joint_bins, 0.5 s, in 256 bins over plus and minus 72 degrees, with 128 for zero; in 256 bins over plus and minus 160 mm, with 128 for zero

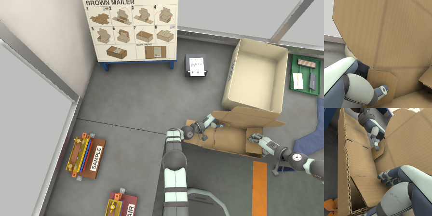R joints 100 49 68 109 34 8 -76, 513 -119 881, 4 8 -100, 72 69 8, 81, tips 12 -10 103, 17 87 105, 4 88 105, -11 89 102. L joints 85 11 5 54 -69 14 8, 608 40 862, -2 -93 -36, -95 13 -27, 2, tips 13 -34 102, 18 -51 106, 3 -47 105, -10 -44 101. Torso joints 705. Base. Camera 304 302 1827, 32 6 -94, 17 -98 0

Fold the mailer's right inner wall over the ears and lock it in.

128 124 127 125 131 128 132 226 129 129 128 128 128 128 128 128 128 128 127 128 128 128 128 128 128 128 128 0 129 128 128 129 127 128 128 128 128 128 128 128 128 128 128 128
